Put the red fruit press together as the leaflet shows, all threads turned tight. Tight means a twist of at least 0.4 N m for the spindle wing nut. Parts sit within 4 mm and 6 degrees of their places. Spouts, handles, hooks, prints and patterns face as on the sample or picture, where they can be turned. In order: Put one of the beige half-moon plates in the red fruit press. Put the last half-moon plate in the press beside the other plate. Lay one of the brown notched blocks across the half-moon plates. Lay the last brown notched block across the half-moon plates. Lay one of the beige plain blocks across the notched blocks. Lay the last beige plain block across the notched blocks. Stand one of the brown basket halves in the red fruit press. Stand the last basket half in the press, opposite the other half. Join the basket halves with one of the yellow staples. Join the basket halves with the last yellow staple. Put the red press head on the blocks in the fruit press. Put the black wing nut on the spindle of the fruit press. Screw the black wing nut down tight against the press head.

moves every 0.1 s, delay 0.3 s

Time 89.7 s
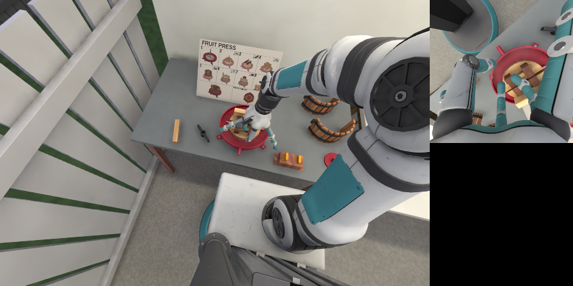C565 R534665334484598486526518595040t500472647i613463629m517522646r483523646l387463629e552532274

B491508500
hold
hold
hold
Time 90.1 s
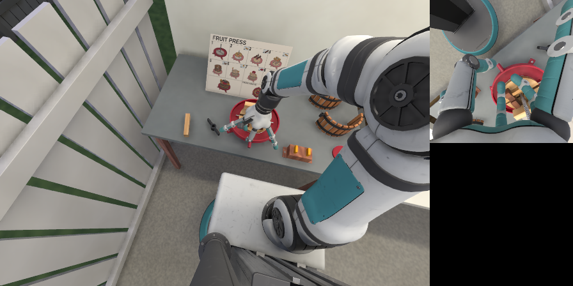C564 R535664335484598487527517595040t500472647i613463629m517522646r483523646l387463629e551532273

hold
hold
hold
hold
